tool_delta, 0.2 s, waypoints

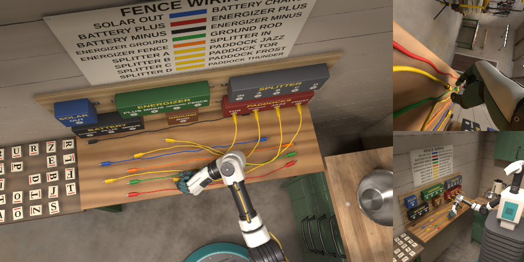R -61 1262 175, -77 56 30, -37 -1 -93, 8, tips 15 31 124, 15 64 125, 6 43 74, -9 40 66, -22 39 59. Base. Camera 1293, 0 96 27, 100 0 0

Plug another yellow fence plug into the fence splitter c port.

R511499508497500498501t500500500i500500500m500500500r500500500l500500499 B500500500
